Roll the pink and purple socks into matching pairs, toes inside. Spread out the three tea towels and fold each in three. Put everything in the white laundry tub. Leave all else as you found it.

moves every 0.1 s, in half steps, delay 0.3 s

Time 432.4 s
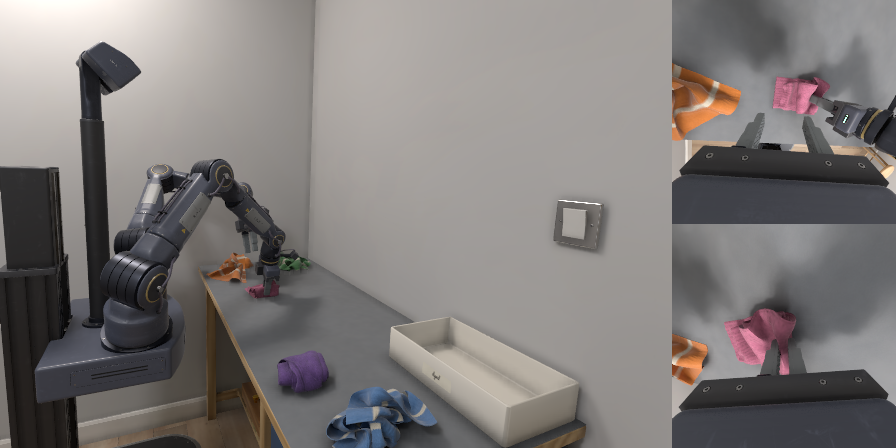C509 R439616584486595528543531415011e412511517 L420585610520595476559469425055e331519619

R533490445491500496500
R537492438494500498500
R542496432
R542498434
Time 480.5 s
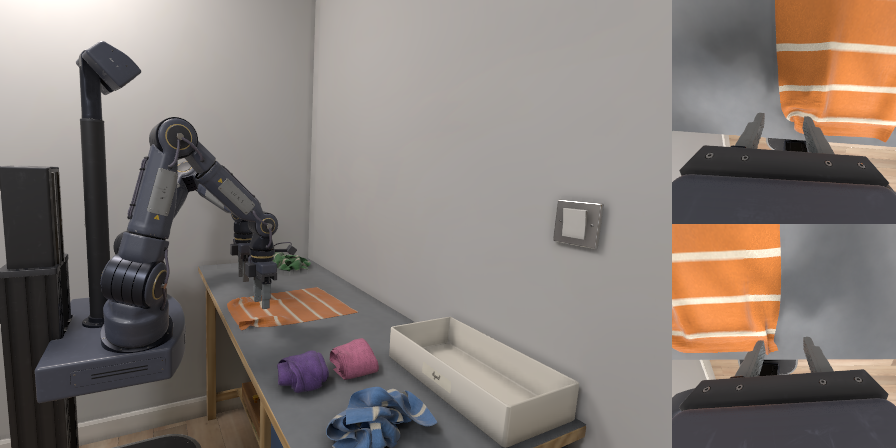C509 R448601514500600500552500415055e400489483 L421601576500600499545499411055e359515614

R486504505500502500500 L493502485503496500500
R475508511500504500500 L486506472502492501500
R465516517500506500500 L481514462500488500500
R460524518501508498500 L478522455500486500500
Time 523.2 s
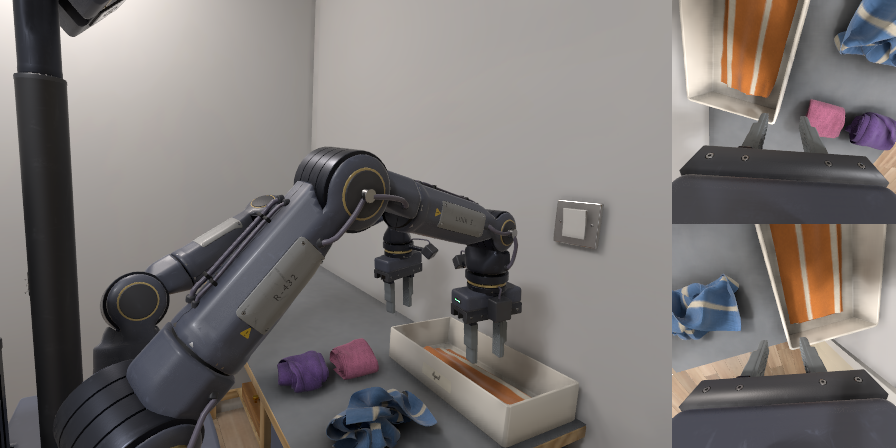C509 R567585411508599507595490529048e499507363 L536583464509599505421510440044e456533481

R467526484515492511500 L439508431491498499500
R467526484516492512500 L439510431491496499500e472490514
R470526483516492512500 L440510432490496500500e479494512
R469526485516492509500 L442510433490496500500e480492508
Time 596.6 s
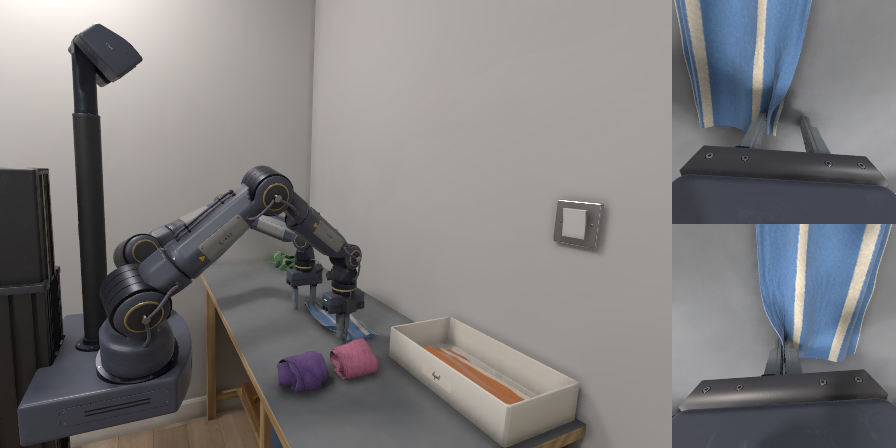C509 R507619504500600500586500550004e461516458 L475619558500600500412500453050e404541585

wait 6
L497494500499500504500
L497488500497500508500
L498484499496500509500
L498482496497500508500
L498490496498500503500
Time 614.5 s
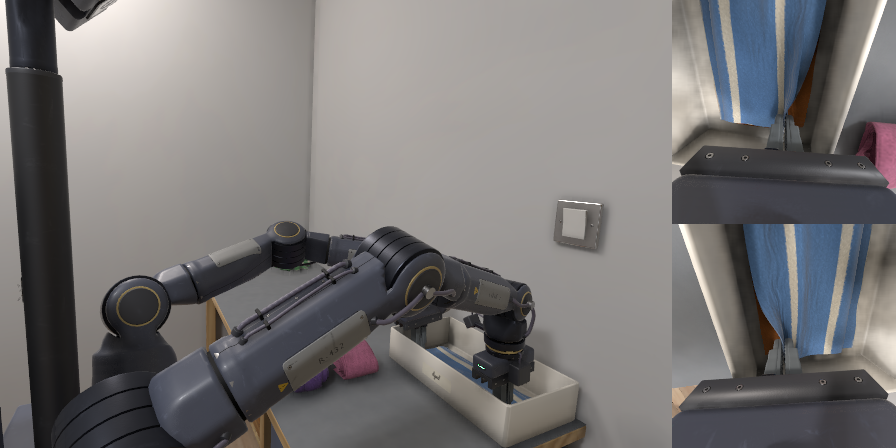C509 R582615418511599505589488544003e518532366 L554614474510599506411512456003e470547472

hold
R498498499500500500540 L498500499499500502540
R506498502 L505498504499502502540
R515496506 L513498507500502500540
R515496506 L515498506500500500540
R511498505 L514496505500500500529
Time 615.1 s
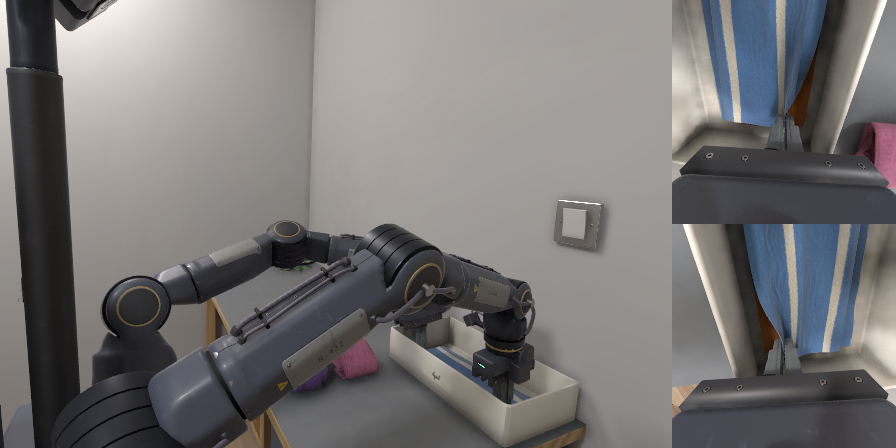C509 R582614418511599506589488544003e518533367 L554614475510599505411511456003e470548471

L506496502
R500498500
hold
hold
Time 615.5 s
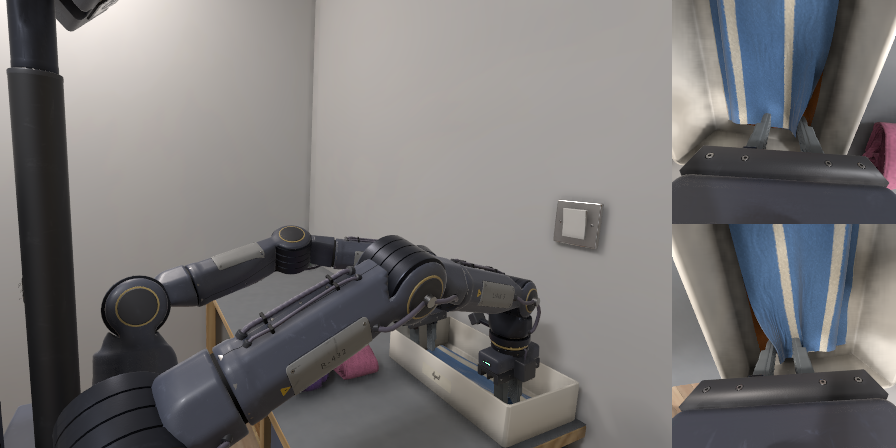C509 R585614419510599505589488544038e519537368 L558614476510599505411511456043e473550468

hold
hold
R498484499500500497500 L500484500501500496500
R500466500502500494500 L500466500503500492500
R500442500504500491500 L497444500505498489500
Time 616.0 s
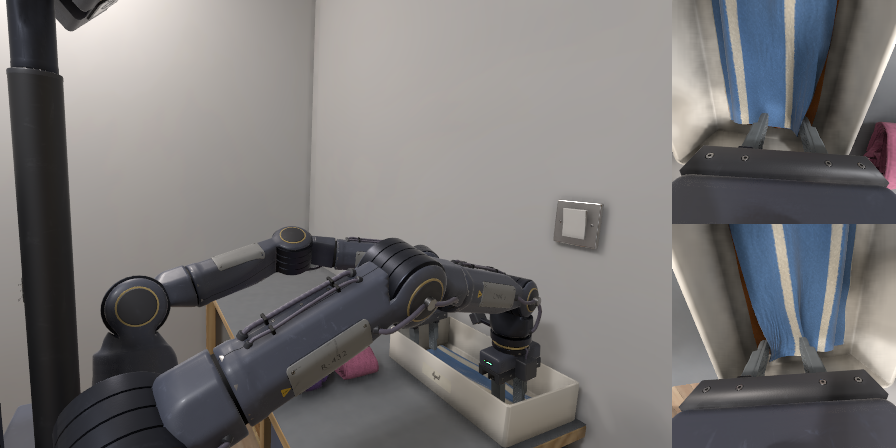C509 R585614420511599505589488544043e519537368 L558614476510599505411511456044e473550468

R497428498504500491500 L496430499505498489500
R491416496503500492500 L491418496503500492500
R486418492502502497500 L486418492501500496500
R479430488500506500500 L478428489500496500500
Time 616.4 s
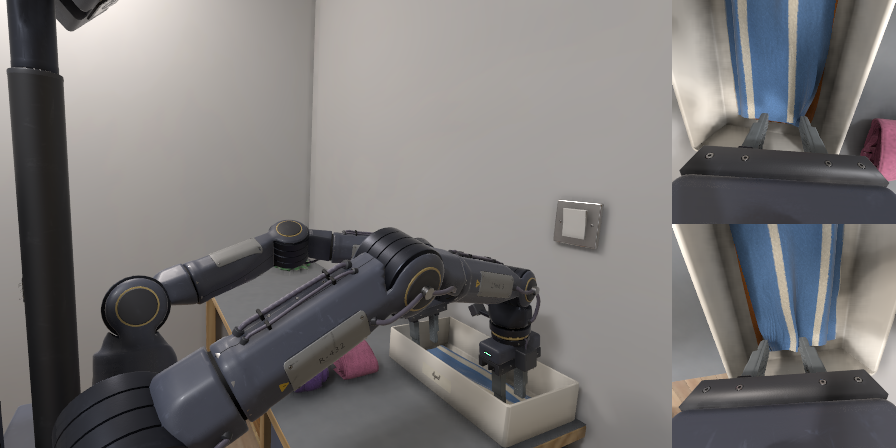C509 R586605420515599507588483544043e516529366 L558605476516598508412518456044e469543470

R467442484499510504500 L467442484498490503500e484472501
R450454476497516508500 L450456476494484508500e477472508
R439466471495520511500 L436466473495480511500e470470511
R443478473495518511500 L440478477496482509500
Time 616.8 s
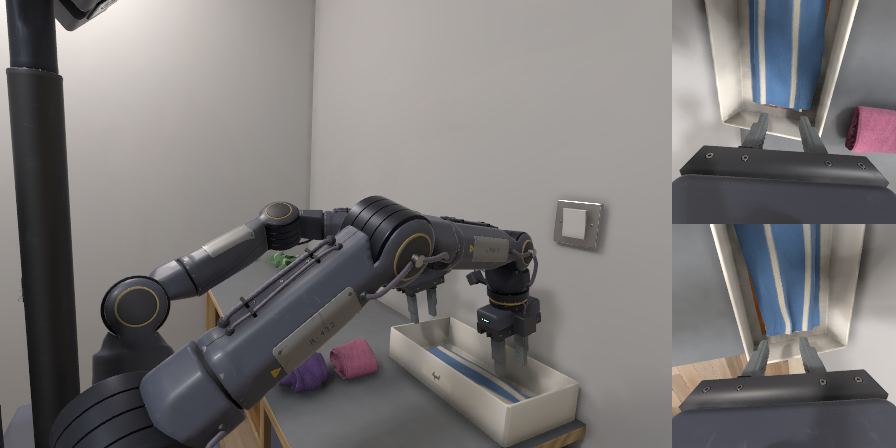C509 R582589418517598508589481541043e511520363 L554589475518598509413520454044e464534470

R455488480497512508500 L454488482495486506500
R475496490499506504500 L475496487496494505500
R491498496 L491498496
hold
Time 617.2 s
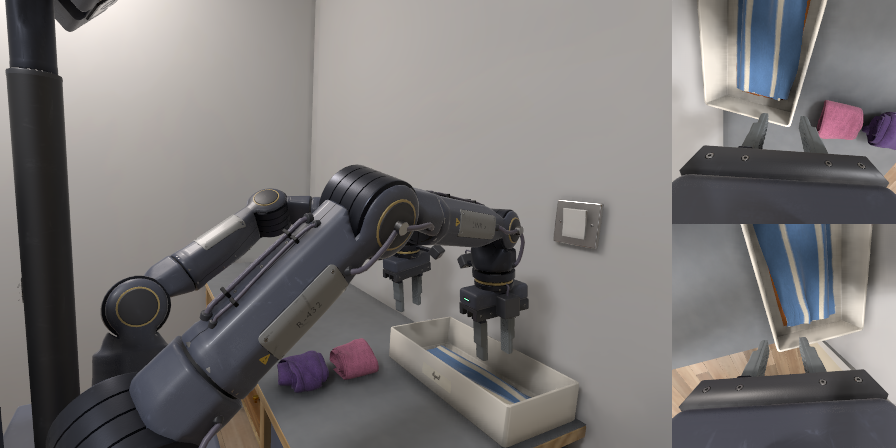C509 R571583413511599503595488530043e506512359 L542583470510599507419513442044e457528473

hold
R509504504501498498464 L512502501501502498463
R522510514502494494500 L527508507504504495500
R540518524504490491500 L544518514504508491500
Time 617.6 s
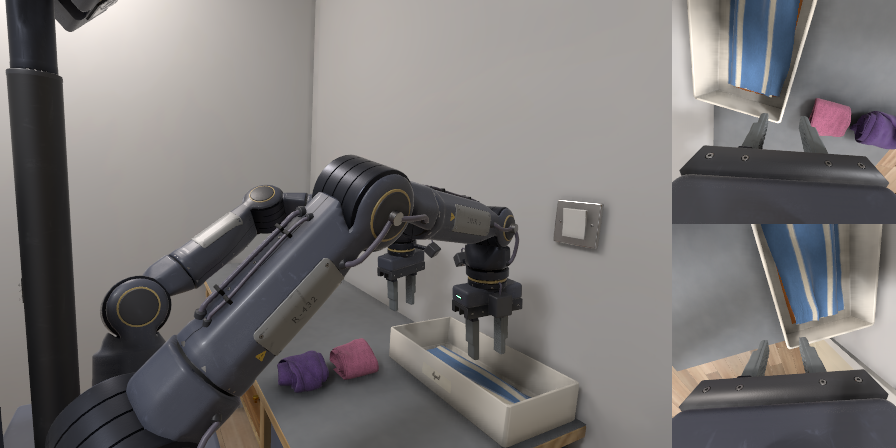C509 R569582412510599503595490528043e505511358 L541582469509599506420511441044e457527473

R551524532507488487500 L559524518507512487500
R555532533506486485500 L563532518509514487500
R554536531506486485500 L560536519511516485500
R548540530506486485500 L554540517509514484500
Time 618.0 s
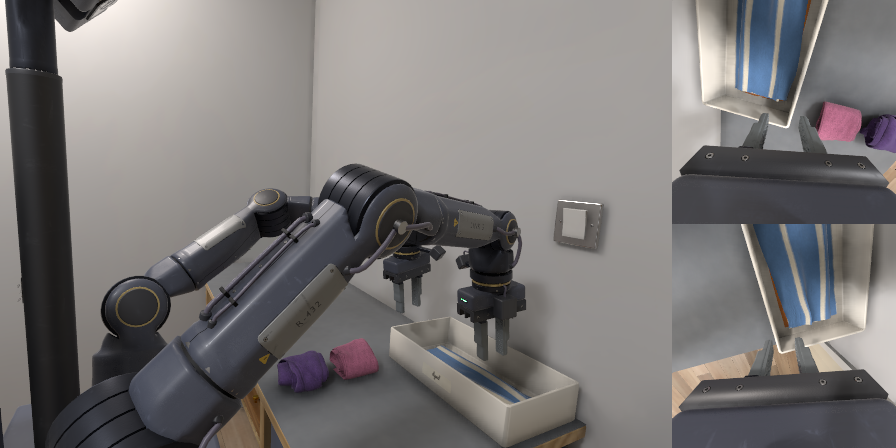C509 R575585416515599505593484533016e509517362 L548585472513599508418516445029e463532471

R542542528506488485500 L545544516508510486500
R538550525507494487500 L541550512507506487500
R536554521505498489500 L535554510505502489500
R530558519504500491500 L530558509504500491500e520544500
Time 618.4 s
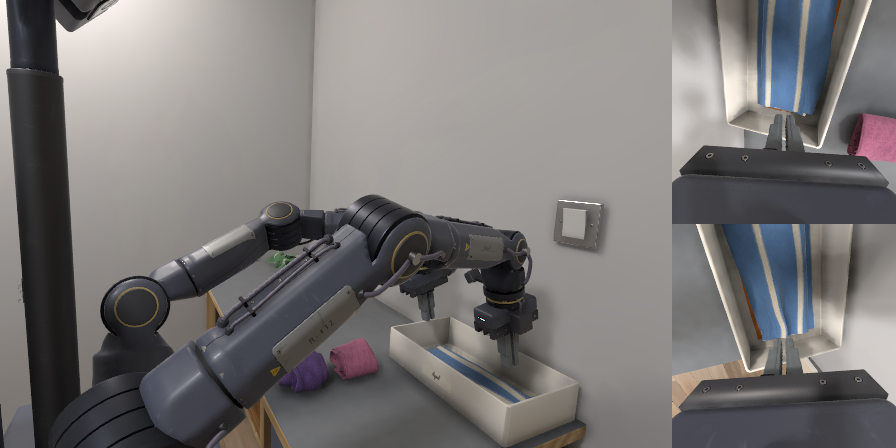C509 R587594423524596512587473541005e514526366 L561594475524596512415527455005e468539469

R524556515503500492500 L523556509505500494500e514544501
R516546509505500494500 L515548503504500495500
R509530504504500495500 L509530501502500494500
R502514501 L502514501
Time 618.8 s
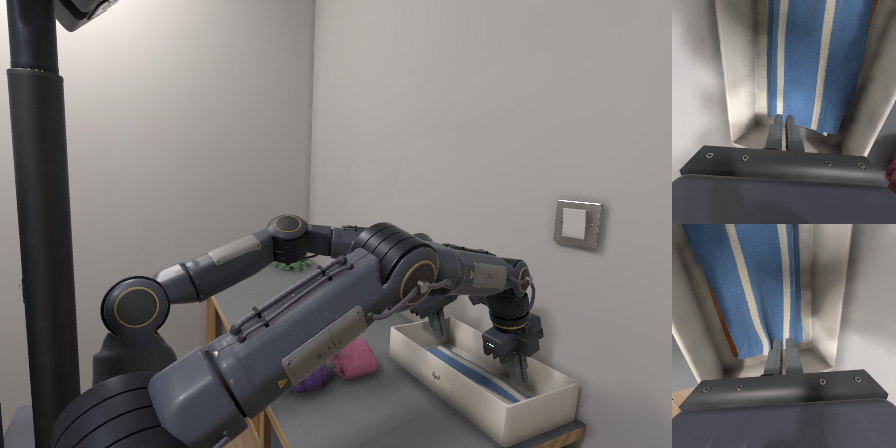C509 R595606428531594515584466542005e518536370 L569607478531594515416535458005e472547469

hold
hold
hold
hold
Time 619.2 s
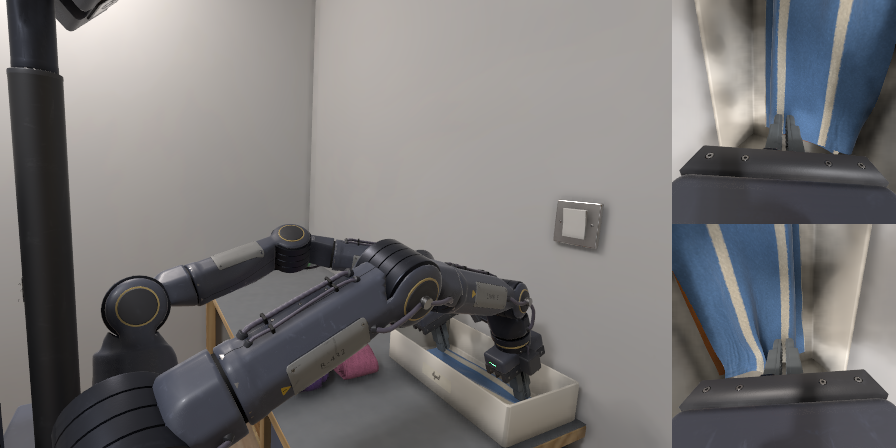C509 R597613429533593517583463541005e518538370 L571613479534593516417538458005e472549469

hold
R498500499 L498500499
hold
R500500500 L500502497
R500500500
L500500500
R498500499 L499500502
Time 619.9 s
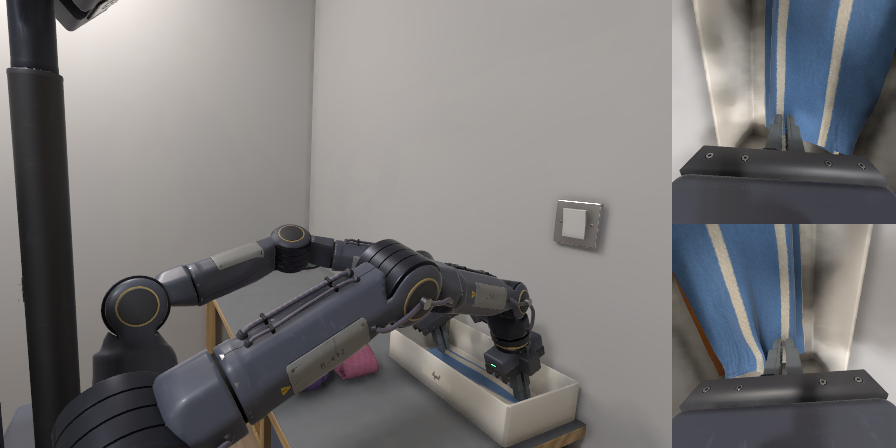C509 R597613429533593517583463541005e519538371 L571613479534593516417538458005e472550469

L498500499
hold
hold
R498498499 L498498499
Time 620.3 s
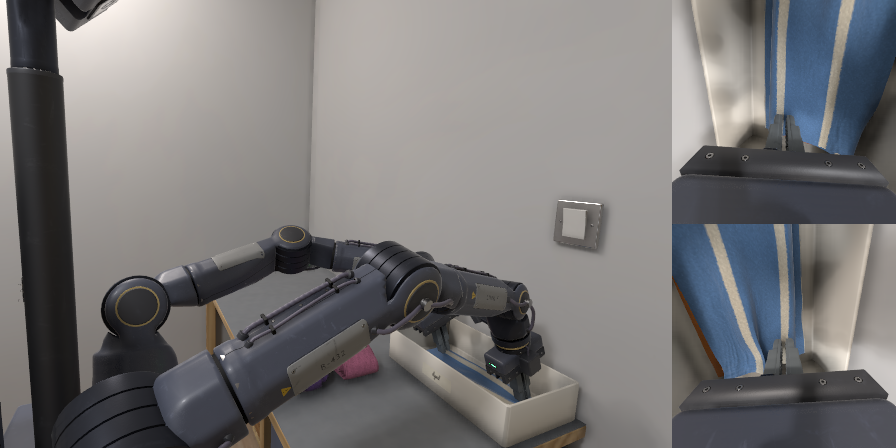C509 R597613429533593517583463541005e519539371 L571614479534593516417538458005e473550469

R502498501 L503500502
R508500503 L508500503
R509502504 L509500504
R509500504 L510500503
R509500504 L511502505
R510500503 L511500505
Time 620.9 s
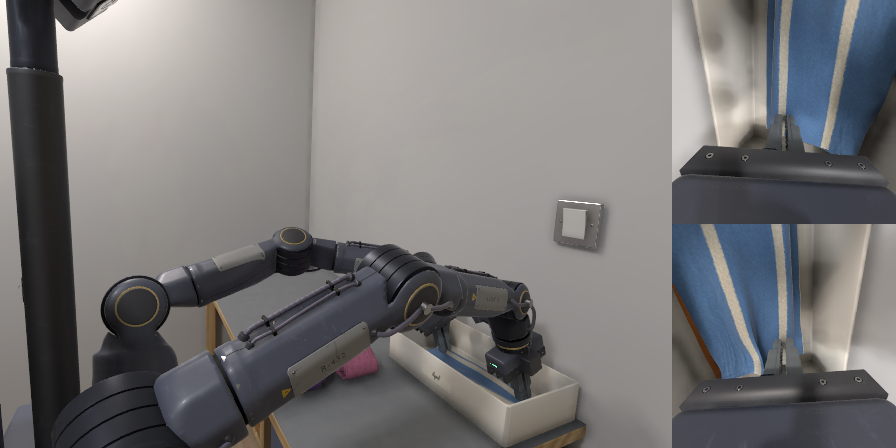C509 R598614430533593517583463541005e519542372 L573614480534593516417538458005e474552468

R509500504 L509500504
R509500504 L509500504
hold
hold
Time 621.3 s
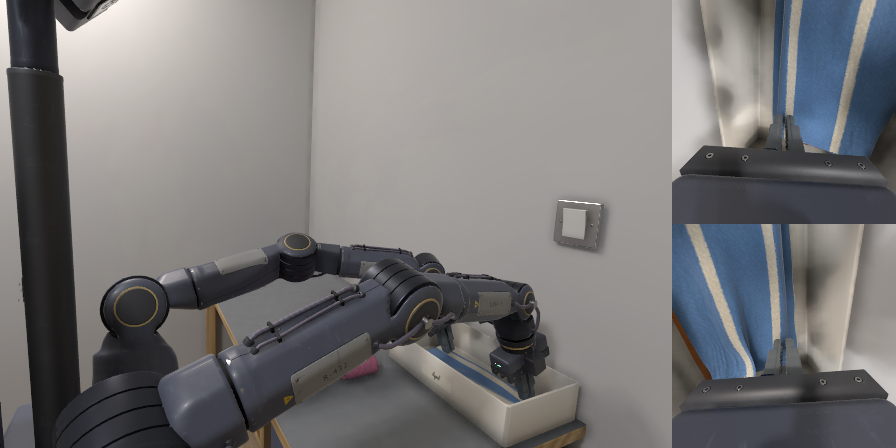C509 R601614431533593517583463541005e520548374 L575614481534593516417538458005e477555464

R498496499
hold
L498498499
hold
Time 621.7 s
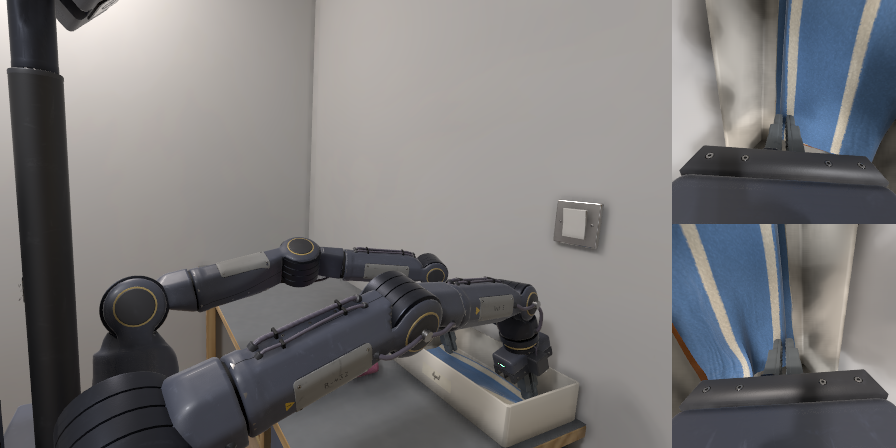C509 R602614432533593517583463541005e521550374 L576615481534593516417538458005e478556463

hold
R495488496500500500539 L495486496500500500539
R492474494 L491472496
R484458491 L486456492502500501500
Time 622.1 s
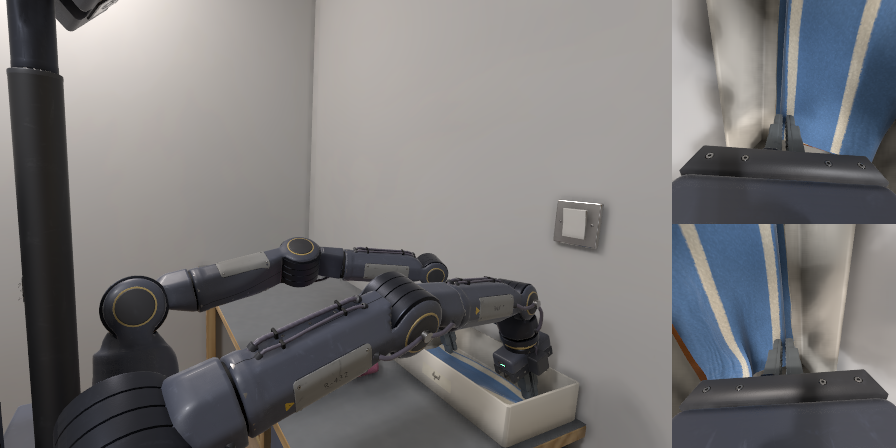C509 R602614432533593517583463541005e521550375 L576615482534593516417538458005e478556463

R477446488 L478444489
R470438483499502502500 L471436486498500503500
R465438477496502505500 L462436487495498506500
R457440471496502509500 L455440484496498509500
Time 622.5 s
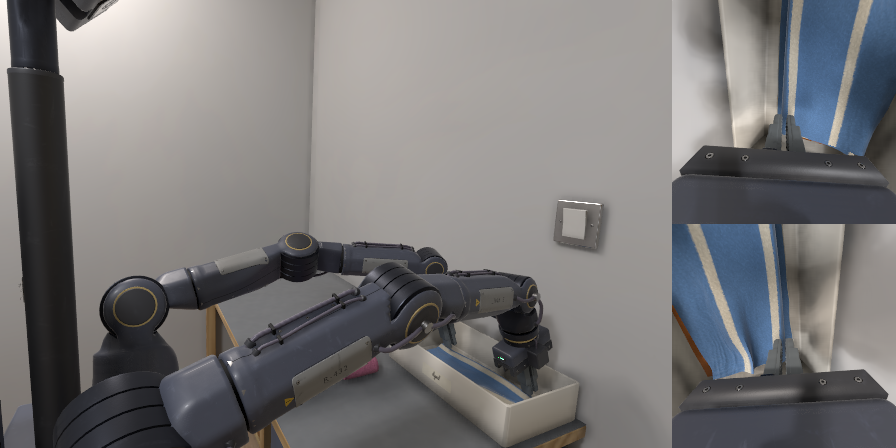C509 R600608431533593517583463541013e519541372 L575608480533593517417537459020e476549465

R451444465495504511500 L448444483496496509500
R447446464495508511500 L444448482495494511500
R444452465495510514500 L441452479493490513500e475470511
R443460463494516515500 L439458478491484513500
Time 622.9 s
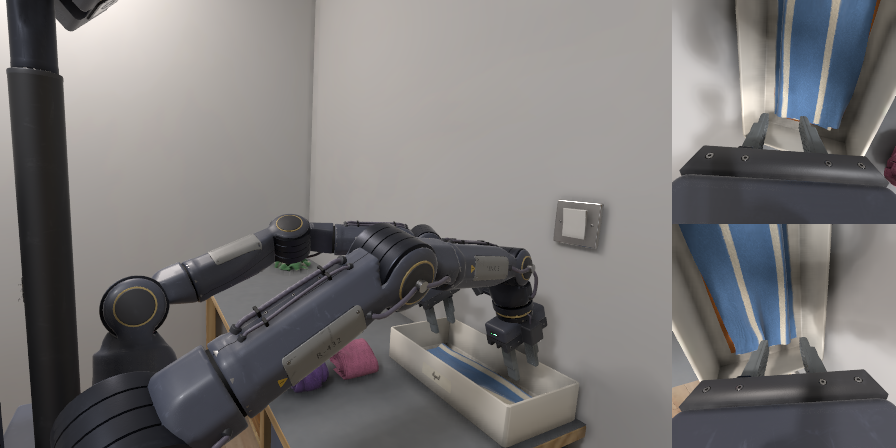C509 R593595426529595514585468541044e514527367 L566595477529595515416532457044e470539467

R440464464494520515500 L435462478489480515500
R440468464495522516500 L433468476489478515500
R443472466495520516500 L438474477491480513500
R454480474496516512500 L451482482493484510500
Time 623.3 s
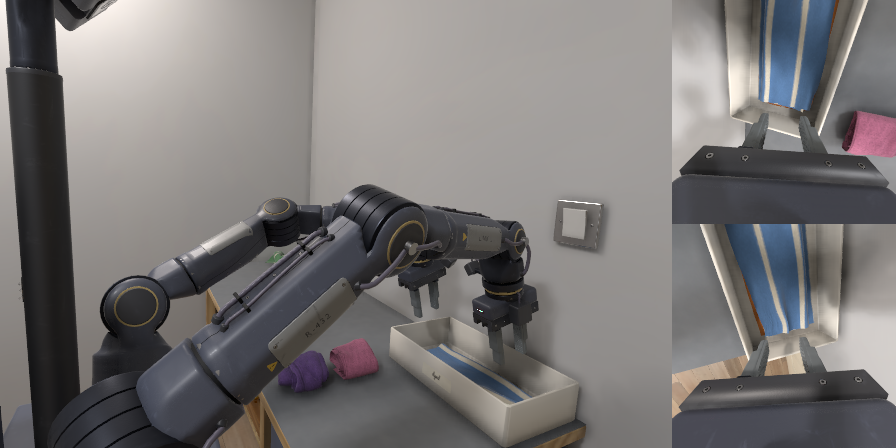C509 R580585418521598508592478533044e509516362 L553585473519598512418522447044e463531470

R470488483497510508500 L467488488495490506500
R484496491 L482494494
hold
L498498499499500502500
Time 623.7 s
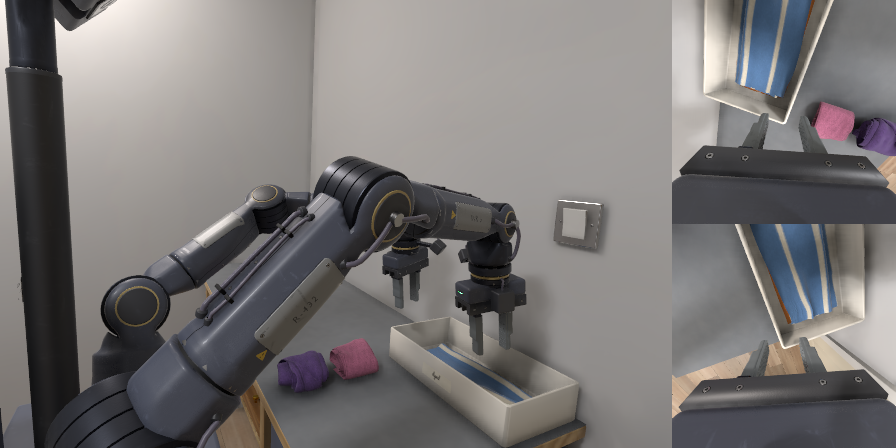C509 R570580412512599503597488521044e505511358 L542580469509599508425512435044e458526471

hold
L500500497
R498498499
hold
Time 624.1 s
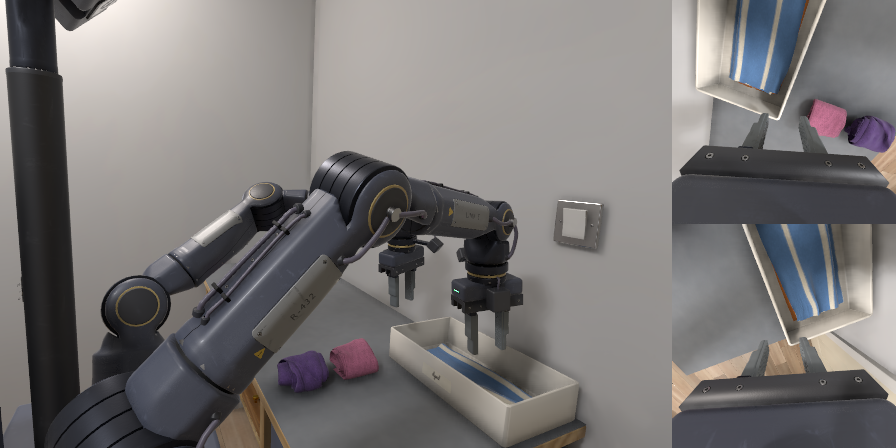C509 R569580412511599502597489520044e505510358 L540580469508599507425510434044e458526471

B500502500
B500506500
L497498500 B500513500
B500520500
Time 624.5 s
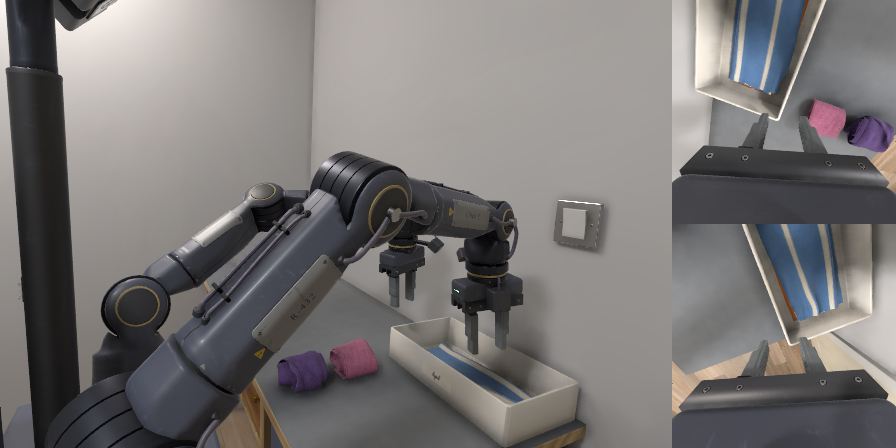C509 R569580412511599502597489520044e505510358 L541580469507600507425510435044e458526472

B500527500
B501534501
B501540501
B500545501
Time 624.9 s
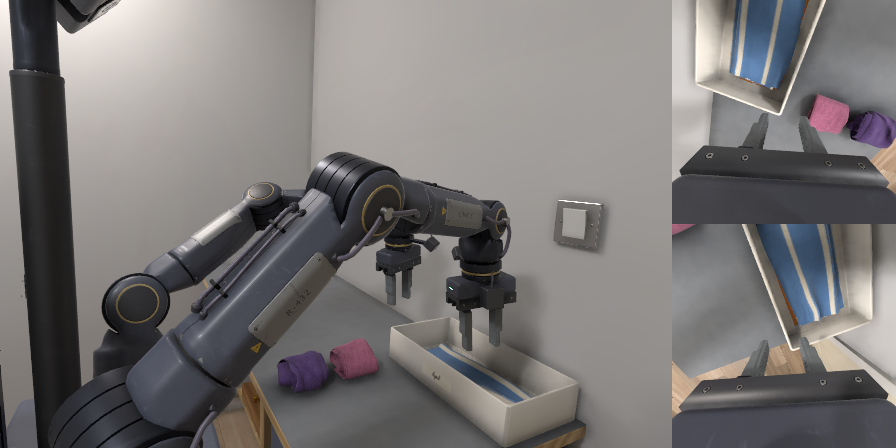C509 R566580417511599502597489520044e501510365 L538580475507599507425510435044e454526479

B500549500
B500555500
B501559501
B501564501
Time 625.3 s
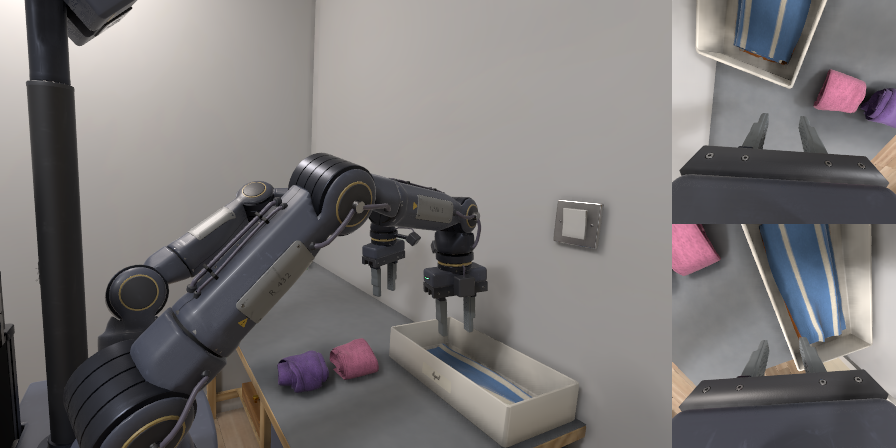C509 R558580434511599502597489520044e492510383 L529580491507600507425510434044e445526497

B501567501
B500569501
B500570501
B500572501
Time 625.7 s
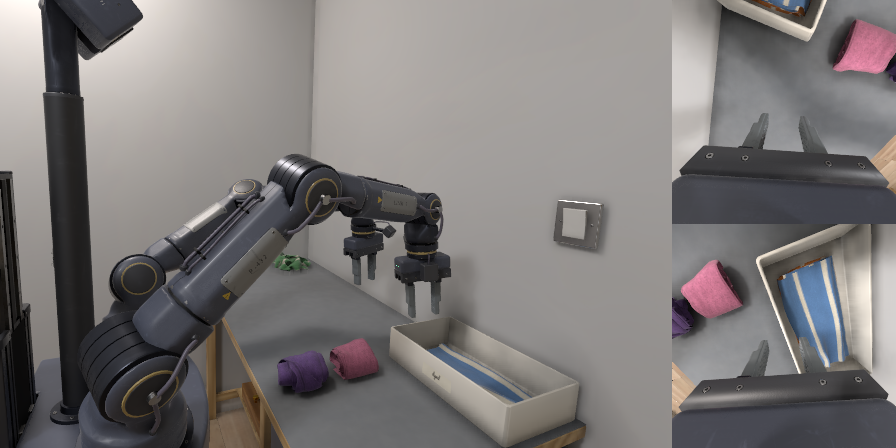C509 R546580459511599502597489520044e481510408 L518580516507600507425510434044e433526521

B501572501
B501573501
B501572501
B500568501
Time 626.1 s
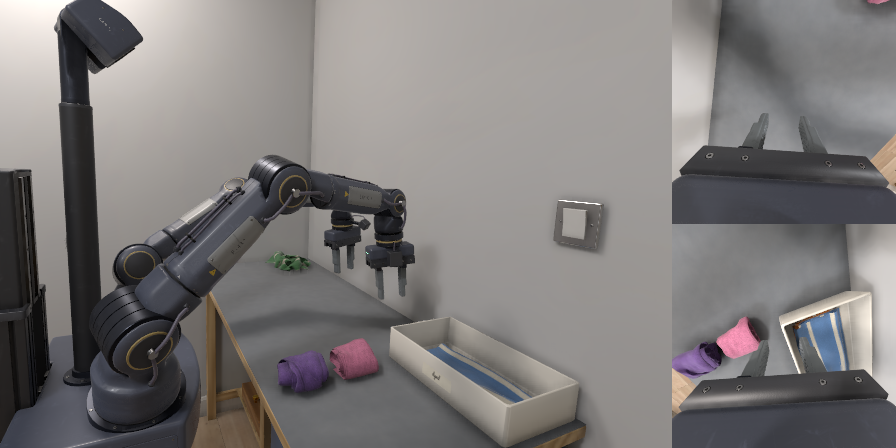C509 R532580487511599502597489521044e467510436 L503580544507599507426510434044e419526549

B500567501
B500563501
B501560501
B501557501
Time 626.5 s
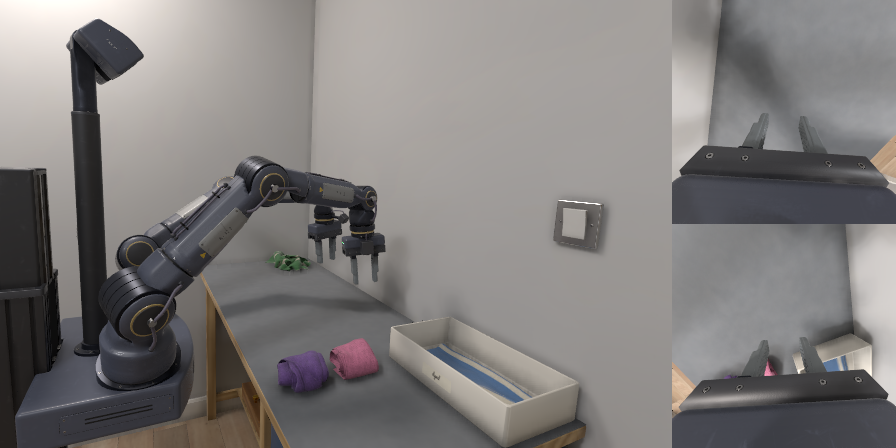C509 R518580515511599502597489521044e453510464 L489580572507600507426510434044e405526577

B501550501
B500546500
B500540500
B500534501
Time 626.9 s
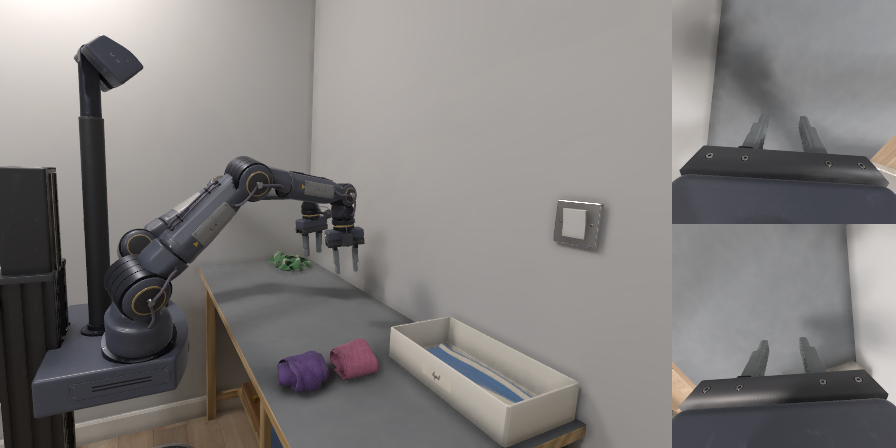C509 R506580539511599502597489521044e442510487 L478580596507600507426510434044e394526600

B500529501
B500521500
B500514500
B500508500
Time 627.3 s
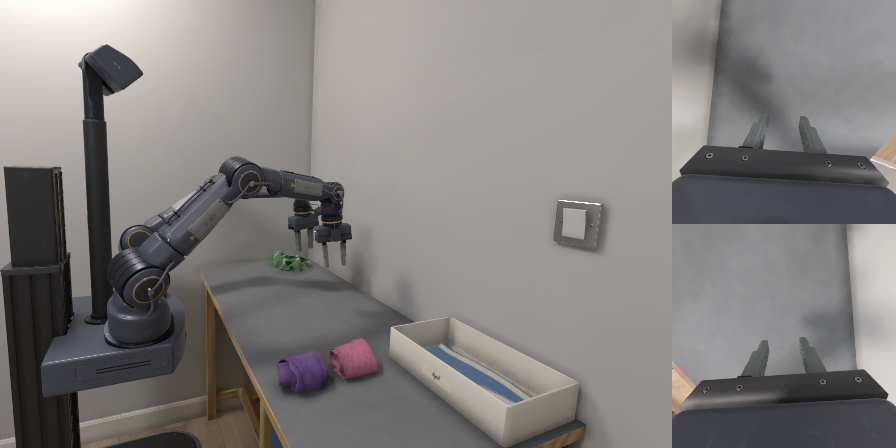C509 R498580556511599502597489522044e435510501 L469580612507600507426510433044e386526613

hold
hold
hold
L498496506498494499511
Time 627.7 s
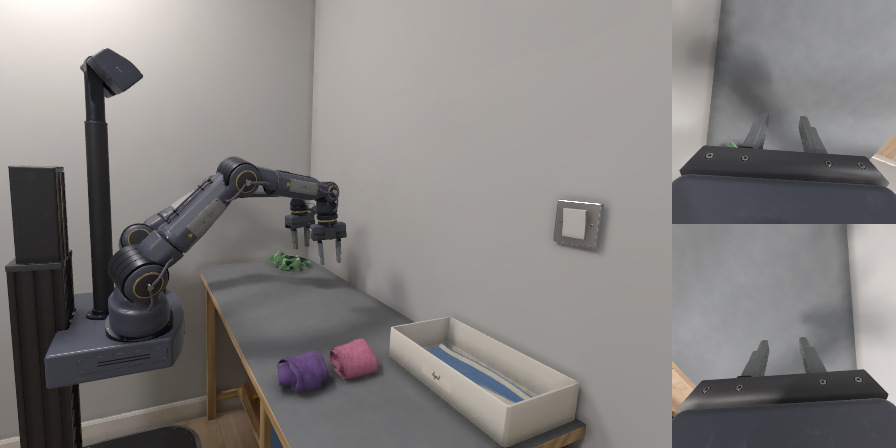C509 R496580559511599502597489522044e433510504 L467580616507600507426510433044e385526617

L495496516498488499500
L493494530498480496500
L495492538496472495500
L494490545495466494500
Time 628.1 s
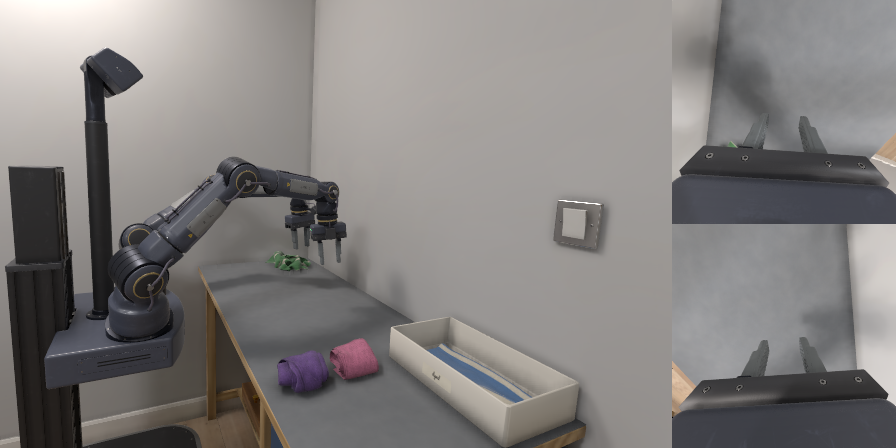C509 R496580559511599502597489522044e433510504 L467580617508600506428510431044e384526617

L494492550495466494500
L494494550495464494500
L494496550495462494500
L495496548495464494500
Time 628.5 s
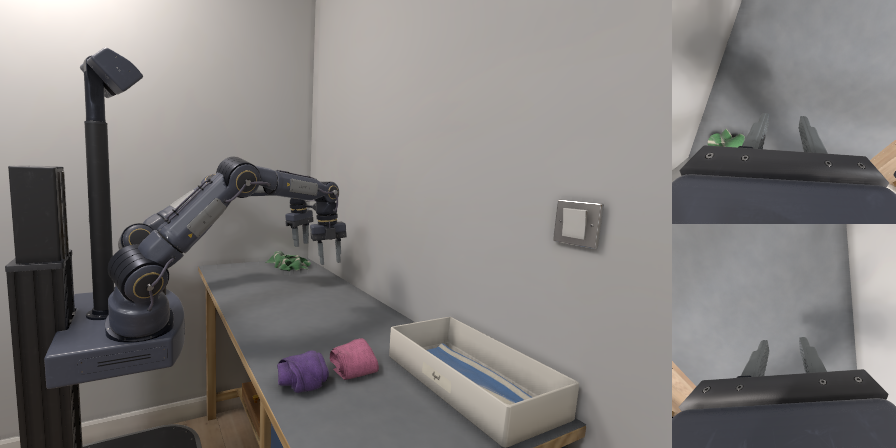C509 R496580559511599502597489522044e433510504 L466578626510599505445510417053e382526620

L495496548495464494500
L493498547496464492500
L496498546498464489500
L496498546498464486500
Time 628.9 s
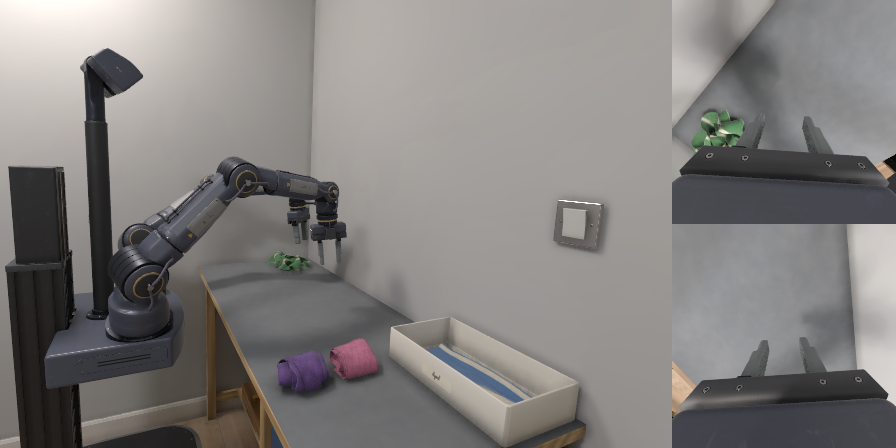C509 R496580559511599502597489522044e433510504 L465578637513599504470508405055e380527622

L496500546498466486500e482508519
L496500544498466486500
L497502542498466486500
L497502542499466487500
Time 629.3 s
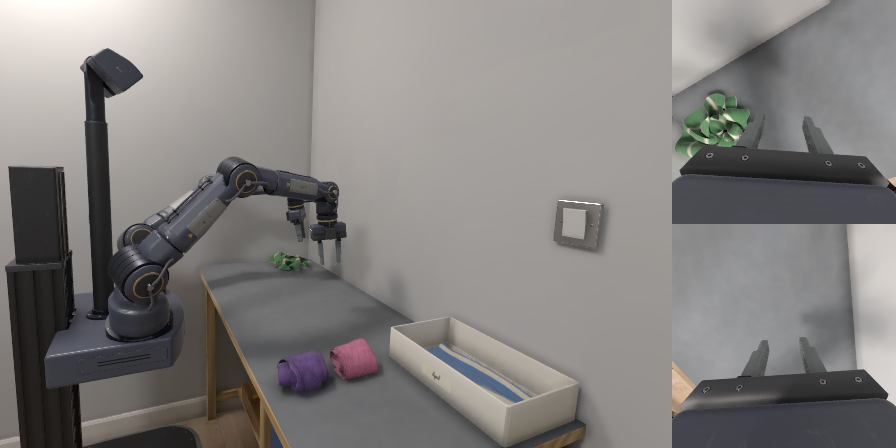C509 R496580559511599502597489522044e433510504 L465578647520598506498506400055e376527625

L497504542499466487500
L496504539499468487500
L497504535499472487500
L497504525500478490500
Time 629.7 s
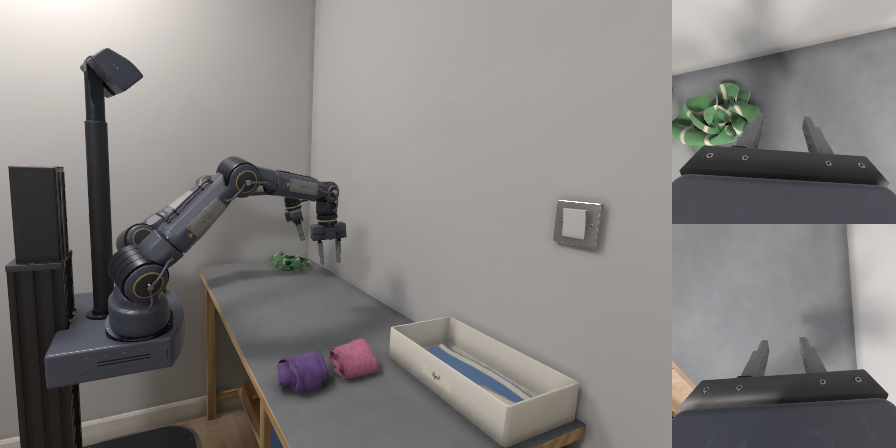C509 R496580559511599502597489522044e433510504 L464579657528595511525504403055e373527627

L497502518499486494500
L498498506500494497500
hold
hold
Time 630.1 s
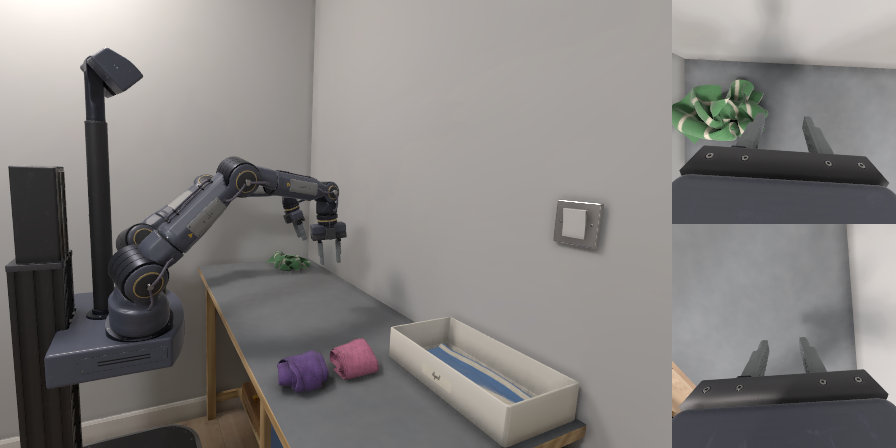C509 R496580559511599502597489522044e433510504 L464580664533593516543500410055e370527629

hold
L493502517501494498500
L486508537501490498500
L480512555501488498500
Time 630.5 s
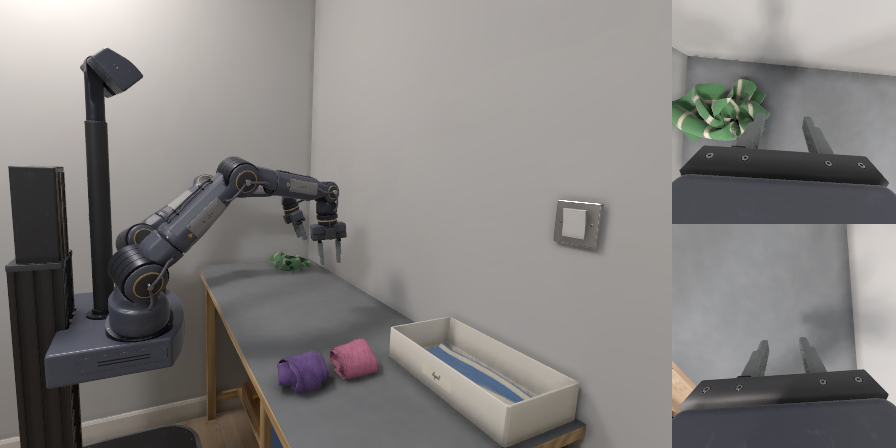C509 R496580559511599502597489522044e433510504 L464580665533593516544500410055e370527629

L478514565502484497500
L475516568502482497500
L475516566501484498500e507532515
L479512556501486498500e508532513
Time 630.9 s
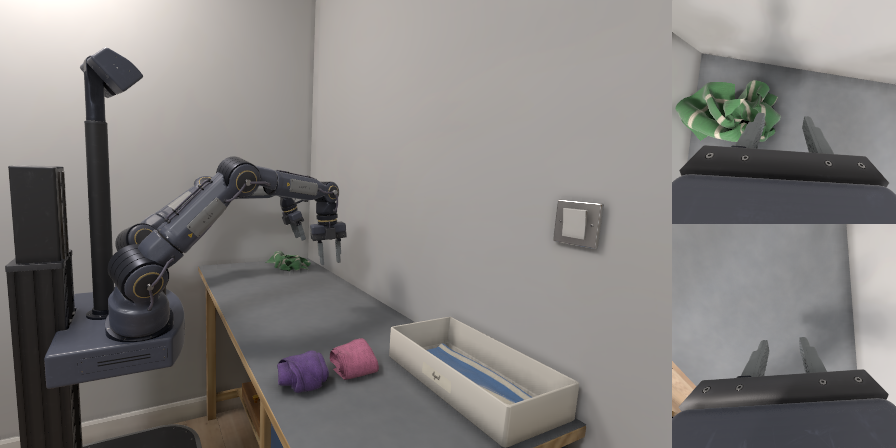C509 R496580559511599502597489522044e433510504 L460583679533592521554500416055e370530631

L483510544503488500500
L492504521503494500500
L496500505
hold
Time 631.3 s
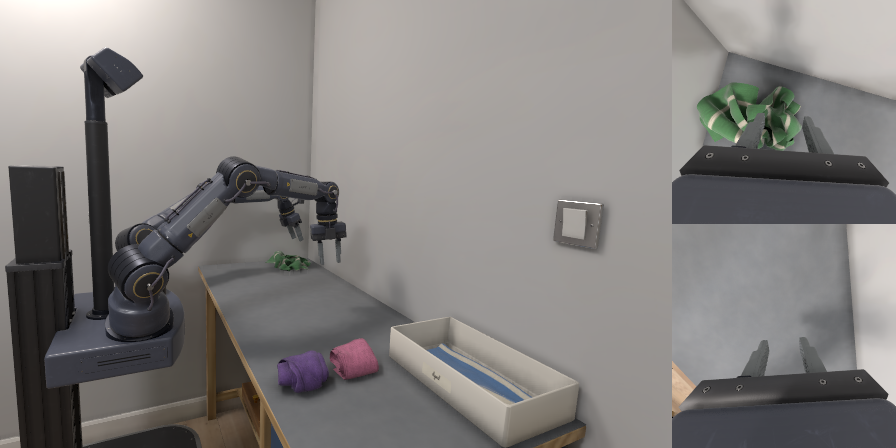C509 R496580559511599502597489522044e433510504 L456586690531592525562500421055e371535633

hold
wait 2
L500500493500494500489
L501502486498488499500
L501508478497482500500
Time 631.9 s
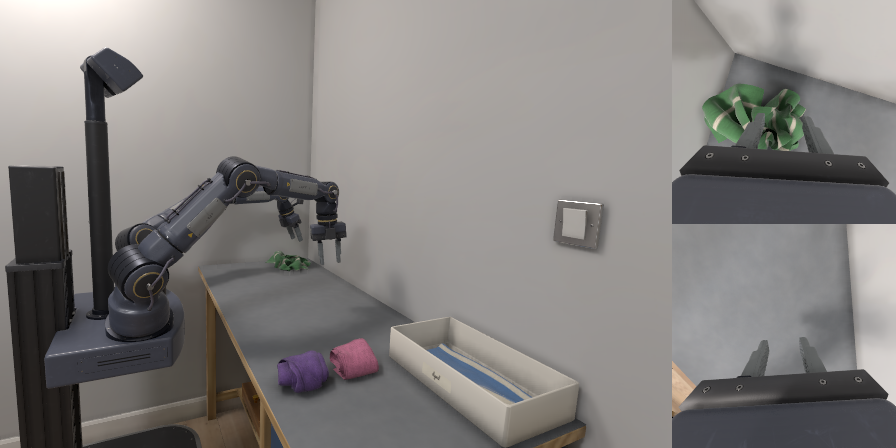C509 R496580559511599502597489522044e433510504 L456586691531591526562500422055e371536633

L502514474498474503500
L503518468498470503500
L503520468496468502500
L502524470496466502500
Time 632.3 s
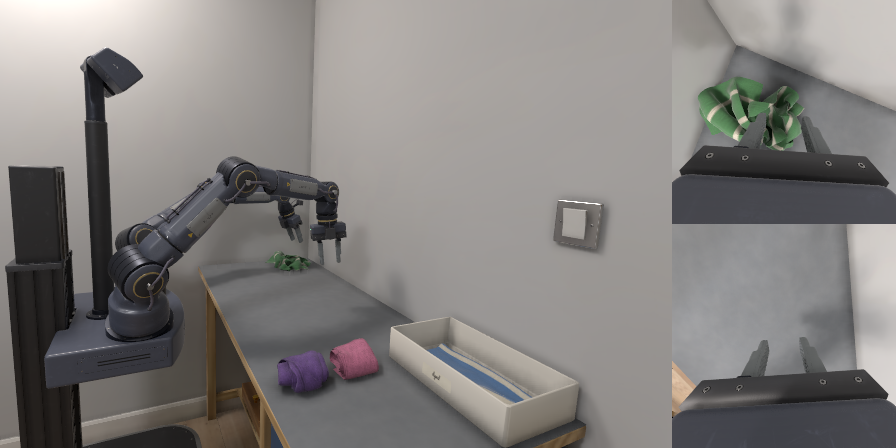C509 R496580559511599502597489522044e433510504 L456589687527592528573500431044e372534632

L504526471495466504500
L503524475495466504500
L504526478496466502500
L504528478496466502500
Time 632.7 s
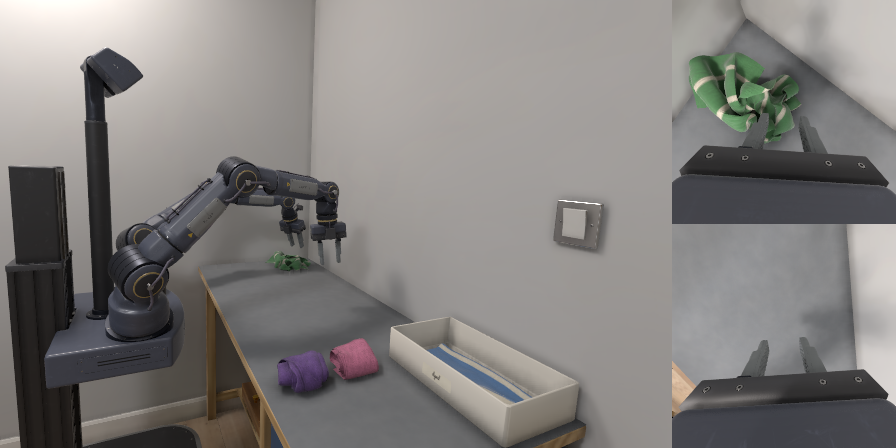C509 R496580559511599502597489522044e433510504 L457594681518594531588499452044e376533629

L504530481496468502500
L506532482494466501500
L505536484494466501500
L504536488496468499500
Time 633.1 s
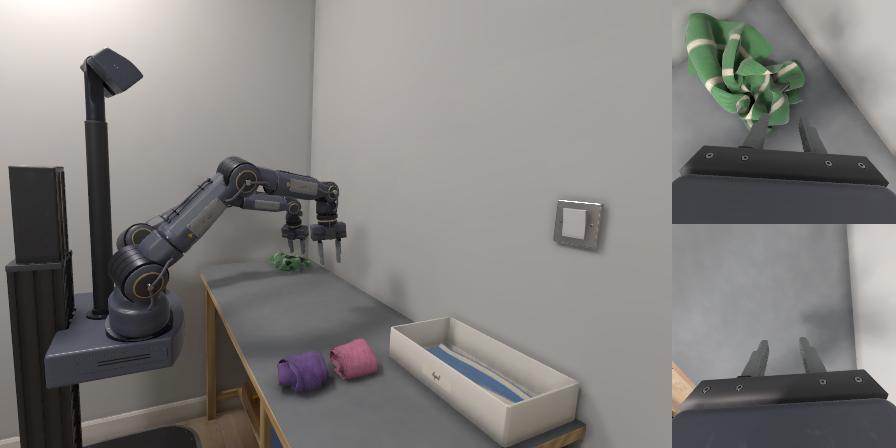C509 R496580559511599502597489522044e433510504 L458601677508595531597500475044e382536626

L501540491497470500500
L501544498497482500500
L500546507
L497536510
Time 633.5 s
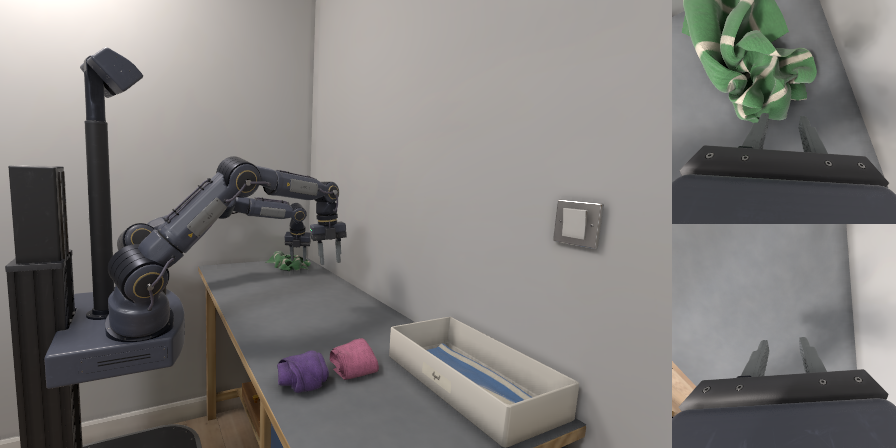C509 R496580559511599502597489522044e433510504 L459609674500596528600500500044e389543624

L495524506
L498510503
hold
hold
